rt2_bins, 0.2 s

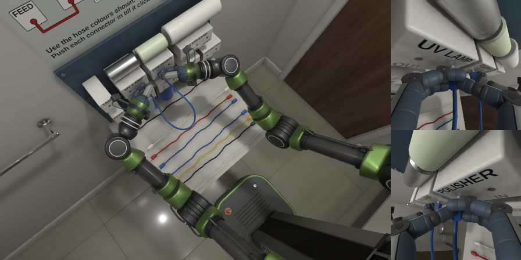R 797 77 323, 68 64 -36, 24 -66 -71, 0, tips 0 -9 128, 12 -3 126, -12 14 131. L 796 143 322, 65 -66 -38, -24 -65 72, 0, tips 0 8 126, 12 5 127, -12 -15 132. Base. Camera 417 254 991, 20 -20 -96, -65 -76 2

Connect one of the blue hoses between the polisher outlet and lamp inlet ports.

0 131 128 129 129 123 121 255 128 128 128 128 128 128 128 128 128 131 128 128 127 124 133 255 128 128 128 128 128 128 128 128 128 128 128 128
